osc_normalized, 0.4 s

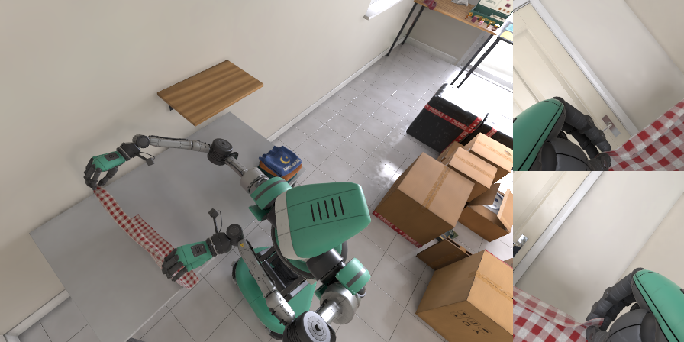R 607 -563 368, 68 14 -72, 71 14 69, 0, tips 15 41 123, 21 55 125, 5 56 125, -13 51 122, -28 53 109. L 527 -157 373, 69 -11 -72, -71 12 -70, 0, tips 16 -43 123, 21 -56 125, 5 -56 124, -12 -52 122, -28 -54 109. Base. Camera 535 137 1225, -43 -41 -80, -79 60 11

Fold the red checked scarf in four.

[0.237, 0.047, -0.223, 0.006, -0.053, -0.002, 1.00, 0.000, 0.000, 0.000, 0.000, 0.000, 0.000, 0.000, 0.000, 0.000, 0.000, 0.000, 0.000, 0.000, 0.000, 0.000, 0.243, 0.046, -0.222, -0.004, -0.049, 0.001, 0.99, 0.000, 0.000, 0.000, 0.000, 0.000, 0.000, 0.000, 0.000, 0.000, 0.000, 0.000, 0.000, 0.000, 0.000, 0.000, 0.000, 0.000, 0.000]
